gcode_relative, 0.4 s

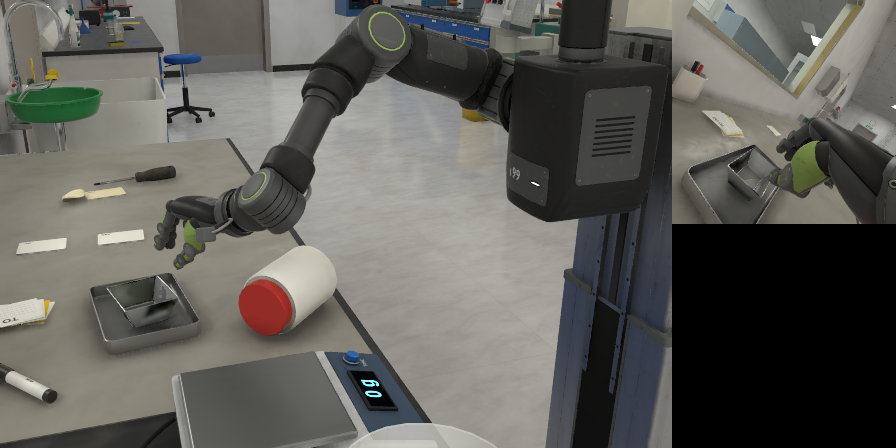R 622 -126 133, 37 -33 -87, 38 -80 46, 24, tips 16 30 113, 26 70 114, 7 71 114, -12 46 63, -26 44 58. Camera 673 854 533, -27 -89 -35, -96 30 -1

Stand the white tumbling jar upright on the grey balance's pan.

G91 G1 X-90.8 Y28.6 Z10.3 A-5.2 B3.9 C6.8 S24.0
